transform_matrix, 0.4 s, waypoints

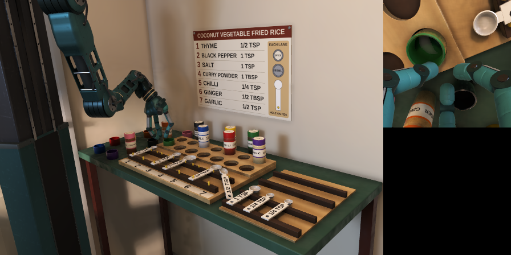R 158 382 65, 5 3 -100, -100 -6 -5, 20, tips 0 -21 152, 15 9 151, -15 9 152. Base. Camera 703 -850 479, -30 91 -28, 95 29 -7
matrix: 0.060 -0.997 0.052 0.158 -0.998 -0.059 0.032 0.382 -0.029 -0.054 -0.998 0.065; gripper: 0.020; thumb: 0.000 -0.021 0.152; index: 0.015 0.009 0.151; middle: -0.015 0.009 0.152
base: 0.000 0.000 0.000

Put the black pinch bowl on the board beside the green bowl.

matrix: -0.213 -0.977 0.005 0.108 -0.977 0.213 0.007 0.419 -0.008 -0.003 -1.000 0.063; gripper: 0.062; thumb: 0.000 -0.039 0.152; index: 0.034 0.020 0.152; middle: -0.034 0.020 0.152
